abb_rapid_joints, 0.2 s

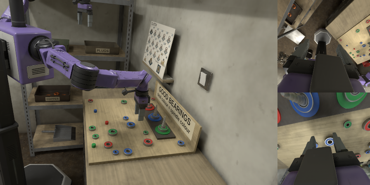R joints 105 102 63 99 -68 -92 62, 368 -573 930, 1 -1 -100, -59 -81 0, 59. L joints 150 7 48 69 12 -115 79, 491 50 1317, 0 0 -100, 0 -100 0, 94. Torso joints 819. Base. Camera -412 -1122 1481, 74 54 -40, 62 -78 11
T_ROB_R: MoveAbsJ [104.9,101.8,62.5,99.3,-68.0,-92.4,62.3], vmax, fine, tool0;
T_ROB_R: g_MoveTo 59.4;
T_ROB_L: MoveAbsJ [150.1,6.5,48.3,68.9,12.2,-115.2,78.9], vmax, fine, tool0;
T_ROB_L: g_MoveTo 94.0;
Set_torso [818.5];
Set_base [0.0,0.0,0.0];

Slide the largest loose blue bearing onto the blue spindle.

T_ROB_R: MoveAbsJ [103.8,110.1,62.1,106.7,-71.7,-92.0,62.1], vmax, fine, tool0;
T_ROB_L: MoveAbsJ [150.1,6.5,48.3,68.8,12.2,-115.2,78.9], vmax, fine, tool0;
